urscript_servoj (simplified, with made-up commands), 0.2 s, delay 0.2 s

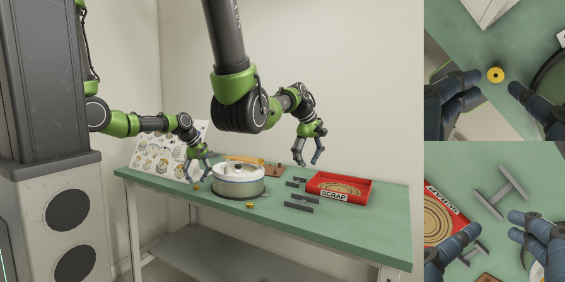R joints 0 14 85 -25 -68 -140, 610 -265 159, 0 0 -100, -80 60 0, 30, tips 0 -24 145, 12 24 147, -12 23 147. L joints -8 -3 88 24 -56 137, 481 133 50, -4 3 -100, 74 -67 -5, 30, tips 0 25 146, 12 -23 146, -12 -23 147. Torso joints 826. Base. Camera -271 -496 409, 79 58 -20, 59 -81 -1
right: servoj([0.0022, 0.2465, 1.4910, -0.4314, -1.1812, -2.4511])
right: rq_move(194)
right: set_thumb([0.000, -0.024, 0.145])
right: set_index([0.012, 0.024, 0.147])
right: set_middle([-0.012, 0.023, 0.147])
left: servoj([-0.1343, -0.0453, 1.5381, 0.4237, -0.9802, 2.3944])
left: rq_move(193)
left: set_thumb([0.000, 0.025, 0.146])
left: set_index([0.012, -0.023, 0.146])
left: set_middle([-0.012, -0.023, 0.147])
set_torso([0.826])
set_base([0.000, 0.000, 0.0000])

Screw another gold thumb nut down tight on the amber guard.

right: servoj([0.0073, 0.2389, 1.4990, -0.4150, -1.1614, -2.4861])
left: servoj([-0.1346, -0.0466, 1.5331, 0.4260, -0.9704, 2.3890])
left: set_index([0.012, -0.023, 0.147])
left: set_middle([-0.012, -0.023, 0.146])
set_base([0.000, 0.000, -0.0001])
